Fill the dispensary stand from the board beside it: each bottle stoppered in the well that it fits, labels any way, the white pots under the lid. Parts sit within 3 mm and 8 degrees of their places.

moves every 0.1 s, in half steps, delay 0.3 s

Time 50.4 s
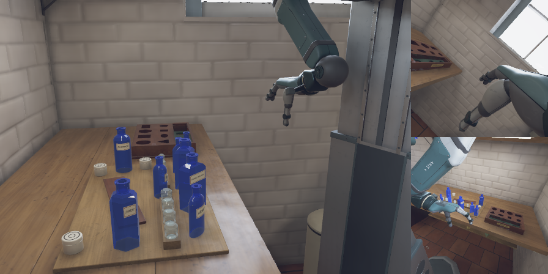C517 R553554498481588544473452584096t515488623i521606624m504606625e552457510

hold
B500500497
B500500489
B500500478
B500500466
B500500456
B500500448
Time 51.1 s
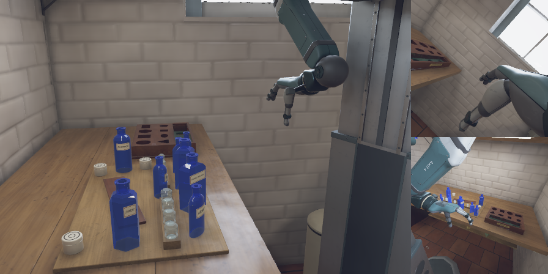C517 R554554498482588544475452584096t515488623i521606624m504606625e553457511

B500500440
R501500502 B500500433
B500500428
B500500424
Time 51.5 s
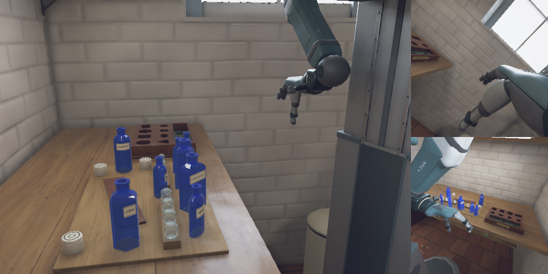C517 R562554503488588546487452587096t515488623i521606624m504606625e562457515

B500500422
R501500499 B500500421
B500500422
B500500424
